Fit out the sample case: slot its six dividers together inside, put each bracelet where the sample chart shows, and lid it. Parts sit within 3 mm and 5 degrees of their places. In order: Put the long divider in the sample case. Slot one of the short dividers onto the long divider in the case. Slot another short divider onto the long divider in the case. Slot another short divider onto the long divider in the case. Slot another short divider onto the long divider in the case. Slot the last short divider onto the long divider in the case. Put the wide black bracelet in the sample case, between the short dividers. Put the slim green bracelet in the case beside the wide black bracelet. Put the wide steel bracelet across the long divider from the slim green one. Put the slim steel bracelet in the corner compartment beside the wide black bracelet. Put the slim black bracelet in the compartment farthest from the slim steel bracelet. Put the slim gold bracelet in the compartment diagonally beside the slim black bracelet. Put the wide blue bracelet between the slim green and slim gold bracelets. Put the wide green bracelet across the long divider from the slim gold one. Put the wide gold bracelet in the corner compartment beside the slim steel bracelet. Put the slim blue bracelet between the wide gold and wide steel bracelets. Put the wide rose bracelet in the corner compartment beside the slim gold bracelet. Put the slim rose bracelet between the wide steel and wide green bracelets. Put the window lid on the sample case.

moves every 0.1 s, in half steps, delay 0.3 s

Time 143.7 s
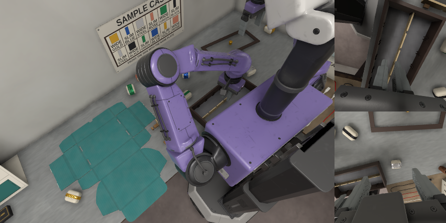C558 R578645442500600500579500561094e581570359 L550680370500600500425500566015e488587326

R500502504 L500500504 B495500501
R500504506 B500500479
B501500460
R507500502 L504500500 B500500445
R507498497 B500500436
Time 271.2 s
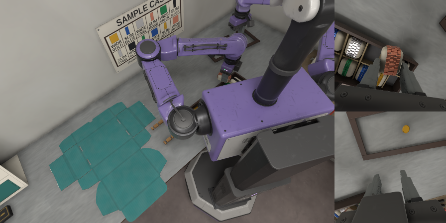C558 R576675467500600500589500546044e640608415 L559682406504599513556487582044e471621388

L590522473501526497500
L558524484501518497500
L526518494501510497500
hold
L500502500
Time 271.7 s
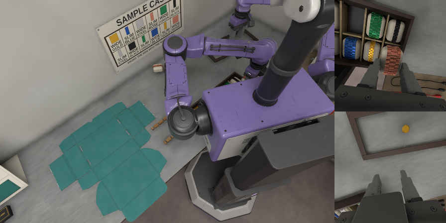C558 R576675467500600500589500546044e640608415 L585685399507599511575487565044e497624395

L500500500
hold
L500500500
L497508499502500499500
L497518499
L497528499502502499500
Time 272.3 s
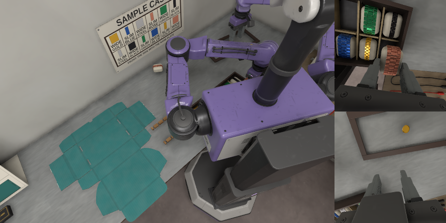C558 R576675467500600500589500546044e640608415 L586686398508599511576486564044e498625395

L500532500
L500530500
L500524500e499520503
hold
hold
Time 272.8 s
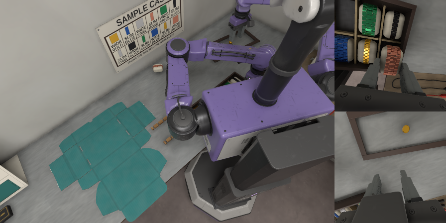C558 R576675467500600500589500546044e640608415 L586691398509599512577486563044e498627395

hold
hold
L500500500500500500510
L500500500500500500503
R500504506 L494496502
R503510518 L485486506
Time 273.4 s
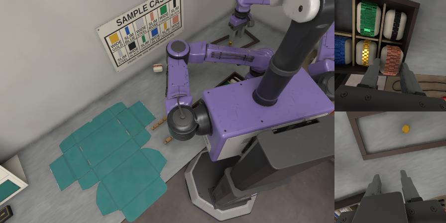C558 R576675467500600500589500546044e640608415 L586694398509599512577485563049e498630396

R507522540 L463480516500496500500
R511536567 L436480529497488499500
R513550587e460550529 L409486542497482499519e415494486
R514560597 L392492549496476500500e400500481
R515570593 L385496551496474501500e400502475
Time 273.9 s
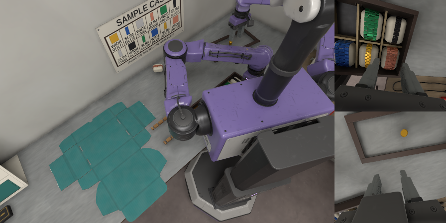C558 R577678473500600500589500546044e637611417 L580691401509599512575485565047e492628395

R515578582 L383500552494472502500e404500469
R511574560 L383500552494472502500e411500464
R506562536 L383502552494472502500e416502460
R502540516 L383500552494472502500e421504458
L383500552494472502500e429504457
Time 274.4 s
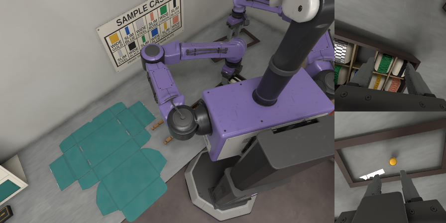C558 R580692491500600499589500546044e627623422 L558690411507599511562487577066e474628391

R501504502 L383500552494472502500e436504456
L383500552496472501500e442506456
L383500552497472503500e446506457
L383500552496472501500e457506461
L383500552494472502500e462504463
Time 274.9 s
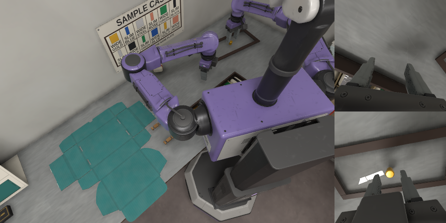C558 R580699495500600500589500546044e622629423 L529690424504600508542491591066e453629379

L385500551494472502500e471504470
L385500551496472501500e478502476
L385500551496472501500e481504479
L383500552496472501500e489502487
L383502552496472501500e493506492
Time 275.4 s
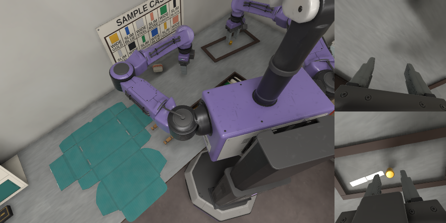C558 R580699495500600500589500546044e622629423 L502690436502600504521495598066e445631371

L387508551497472503500e497510497
L392518549497472503500
L414528538497476503500
L444536526498482501500
L475530514
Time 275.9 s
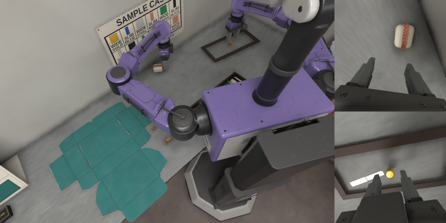C558 R580699495500600500589500546044e623629423 L476691447501600501499499600066e443632369

L491518506501496502500
hold
hold
hold
hold
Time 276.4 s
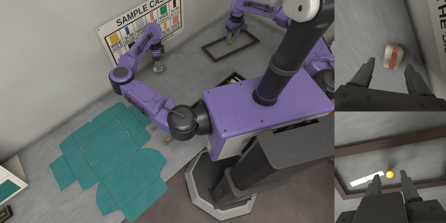C558 R580699495500600500589500546044e622629423 L468697451500600500491500600066e444634371

L499502503
L498506505
L498514507500502500500
L498520505
L498524505
L499524503
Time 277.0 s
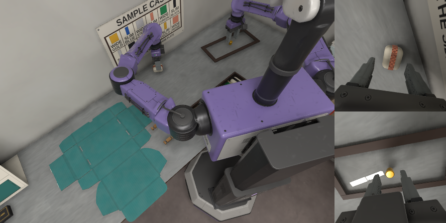C558 R580699495500600500589500546044e622629423 L468698451500600500491500600066e445635371

L500518500
hold
hold
L500500500500500500464
hold
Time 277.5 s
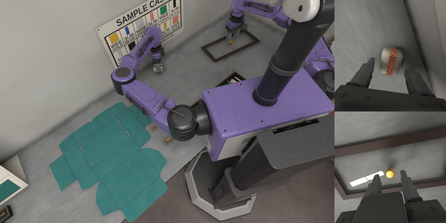C558 R580699495500600500589500546044e622629423 L468702452500600500491500600066e445636372

hold
hold
L500496500
L500484500
L500466500e496494495
L502434499
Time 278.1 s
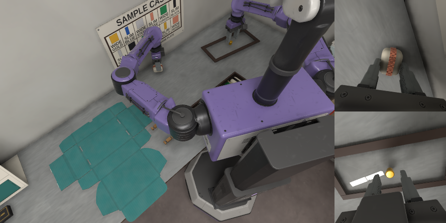C558 R580699495500600500589500546044e622629423 L468702452500600500491500600043e445636372

L507408495
L531404479500506500500
L559418460500512500500
L585448443497522499500e491474482
L597472434497528499500e492488486
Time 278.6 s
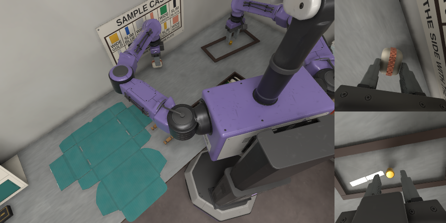C558 R580699495500600500589500546044e622629424 L468690452500600500491500600043e445633371

L603490429497534499500
L605496429500536500500
L607500428497536499500
L609500427497536499500e511494513
L609500427497536499500e515494518
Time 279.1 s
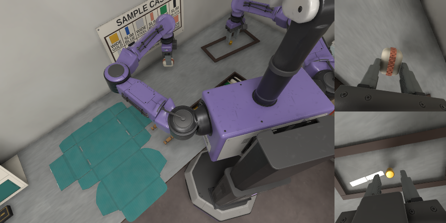C558 R580699495500600500589500546044e622629423 L488681439500600501511499599043e443627368

L609502427500536500500e520496522
L607502428500536500500e526494528
L607500428499536498500e535492534
L605500429497534499500e541490538
L605500429499534498500e548492541
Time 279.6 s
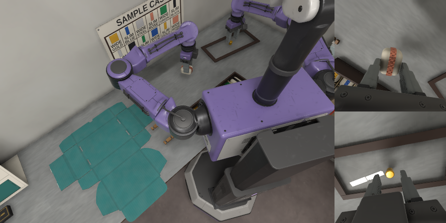C558 R580699495500600500589500546044e622629423 L514681421499600501540500591043e447625372

L605500429500536500500e556490545
L605502429499536498500e565492545
L602506432500534500500e572496547
L596514437499532498500
L572520453499526498500
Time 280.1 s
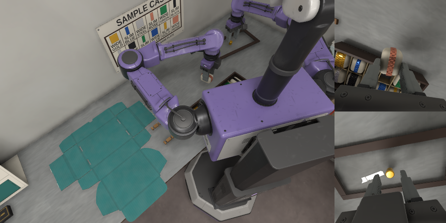C558 R580699495500600500589500546044e622629423 L538681405500600500564500577043e458622381

L544524470499518498500
L518518486
hold
hold
hold
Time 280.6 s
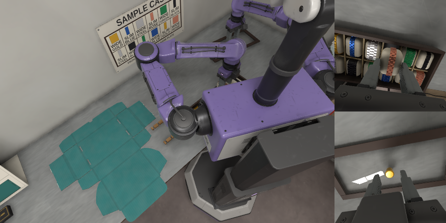C558 R580699495500600500589500546044e622629423 L553685396500600500577500564043e469623388

L498510501
L498522501
L498536501
L500544500e502530506
L500548500e502536506
L500544500e504532505
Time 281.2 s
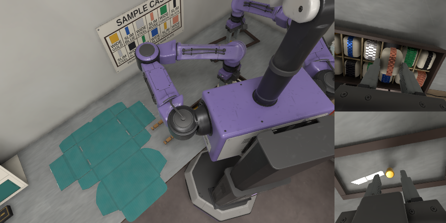C558 R580699495500600500589500546044e622629423 L553687396500600500577500564043e470625388

L500536500e499524503
L500524500e501516502
L499514498
hold
hold
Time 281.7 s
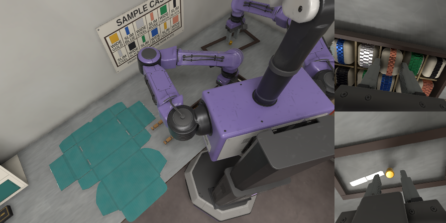C558 R580699495500600500589500546044e623629423 L553697396500600500577500564043e470631390

hold
R499512498
R499524498
R499536498
R500534500
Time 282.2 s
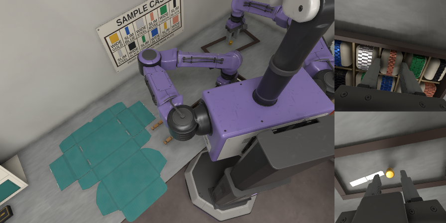C558 R580699495500600500589500546044e622629423 L553699396500600500577500564043e470633390

R500522500
R498510501
hold
R500500500500500500460 L500500500500500500510
R500500500500500500460 L500500500500500500504
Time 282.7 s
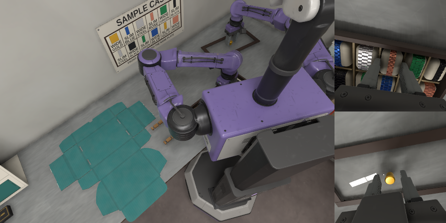C558 R580705494500600500589500546044e622632424 L553699396500600500577500564043e470632390

R500500500500500500474
hold
R500496500 L500498500
R500482500 L500484500
R499460498 L496466500
R499424496 L475450503
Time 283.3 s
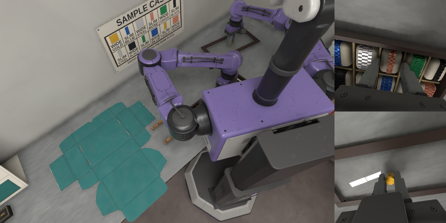C558 R580705494500600500589500546021e621632424 L553699396500600500577500564047e470632390

R497396486 L450446504e452470471
R489398455 L416446511e423480453
R478420416500498500500e567436478 L393454512e407490438
R470454385498494501500 L379458515e398492422
R467476371498492501500 L375464515e404498413
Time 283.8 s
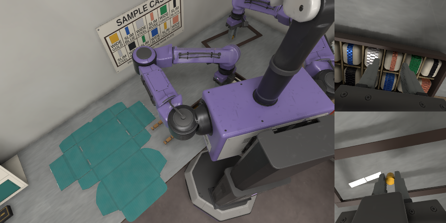C558 R580690492500600500589500546021e625623422 L545689397500600500577500564047e462627385

R467492367498492501500 L374466517e415500409
R467498367498492501500 L374466517e422502404
R465498366498492501500 L375466515e436506407
R467498365497492499500 L383468514e446506412
R467498365497492499500 L406476511e466506434
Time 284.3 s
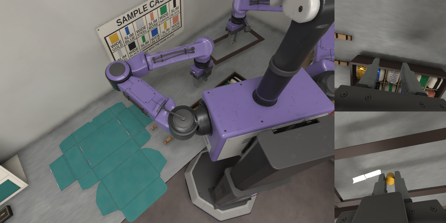C558 R573684465500600501586500550021e640612416 L518680400501600500577499564047e441626365

R467500367497492499500 L435484508e478504455
R465500368498492501500 L465492505
R465500368498492501500
R467500367498492501500e479468489
R467500365498492501500e471470492
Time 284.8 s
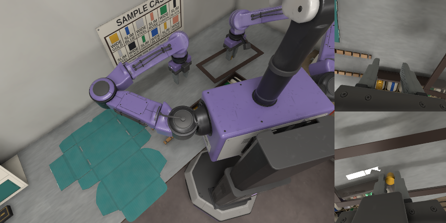C558 R566684438500600501584499555021e643607413 L499675402501600500577499564047e433628352

R467500365498492501500e461470494
R465500368498492501500e450468494
R466504369498492501500e440470494
R469508377498492501500e432472492
R477514404e443484497
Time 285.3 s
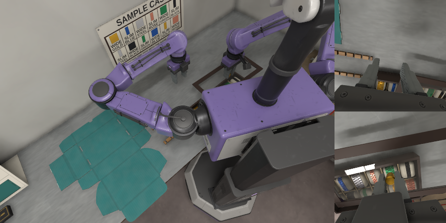C558 R558684408500600501580500560021e638600411 L498675403500600500577500564047e433628351

R485518435498496501500
R492514469
hold
hold
R499500498
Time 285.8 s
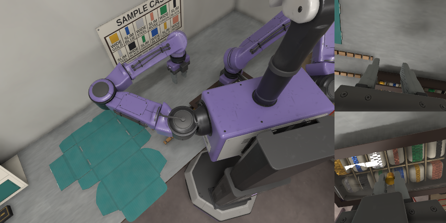C558 R553687386500600500577500563021e625594409 L498675403500600500577500564047e433628351

hold
hold
R500502500
R502506499
R502510499501498497500
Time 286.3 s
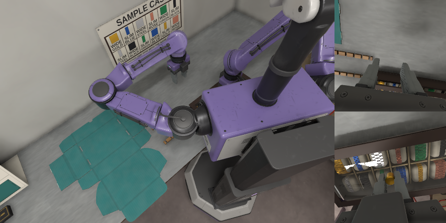C558 R552687385500600500577500564021e623594410 L498675403500600500577500564047e433628351

R502510499
R500510500
R500510500
R500512500
R500510500
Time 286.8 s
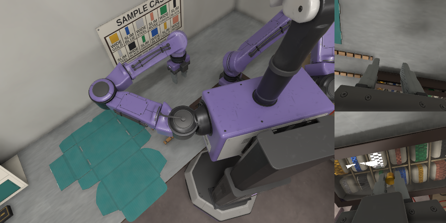C558 R553690385501600500577499564021e622595410 L498675403500600500577500564047e433628351

R500510500
R500510500
R500510500
R500508500
hold
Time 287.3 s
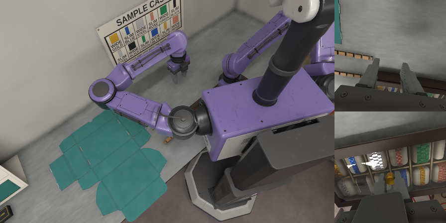C558 R553692386501600500577499564021e620595411 L498675403500600500577500564047e433628351

hold
hold
R500500500
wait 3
R500498500
hold
hold
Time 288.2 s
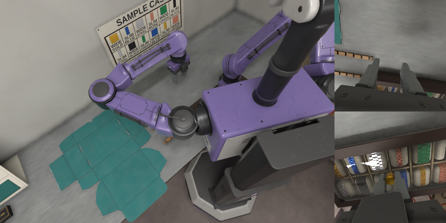C558 R553693386501600500577499564021e620595411 L498675403500600500577500564047e433628351

hold
R500500500500500500524
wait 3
R500498500
R502490499
R502474499
R502442499
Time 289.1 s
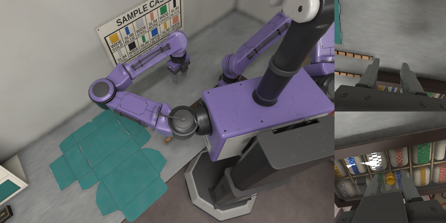C558 R553692386501600500577499564045e620595411 L498675403500600500577500564047e433628351

R506414504e546474475
R522400517e573478472
R540402532500500500540e590490471
R559416546500500500540
R562432549499500498540
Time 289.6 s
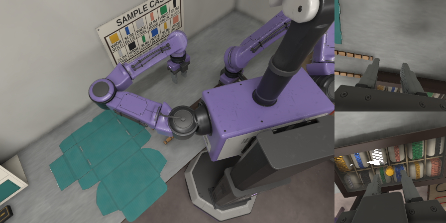C558 R553681386500600500577499564045e625592408 L498675403500600500577500564047e433628351

R553452542499500498516
R537470529
R518486514
hold
hold
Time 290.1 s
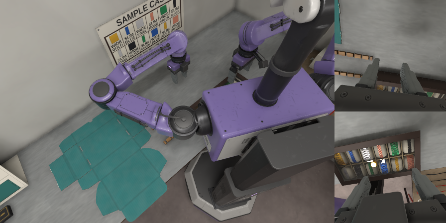C558 R565665395500600500577500564094e645591401 L498675403500600500577500564047e433628351

R501500502
hold
hold
hold
hold
hold
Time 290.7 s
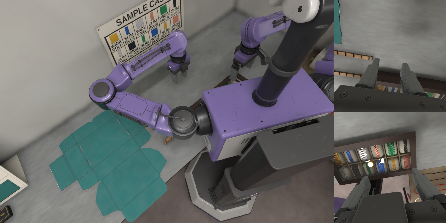C558 R566664397500600500577499564094e648592400 L498675403500600500577500564047e433628351

hold
hold
hold
hold
hold
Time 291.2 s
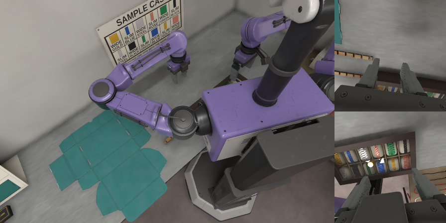C558 R566664397500600500577499564094e648592400 L498675403500600500577500564047e433628351

hold
hold
hold
hold
hold
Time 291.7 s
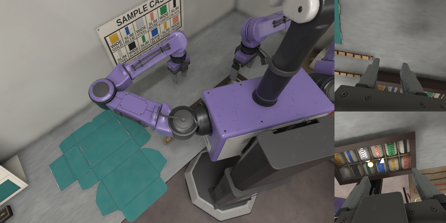C558 R566664397500600500577499564094e648592400 L498675403500600500577500564047e433628351

done
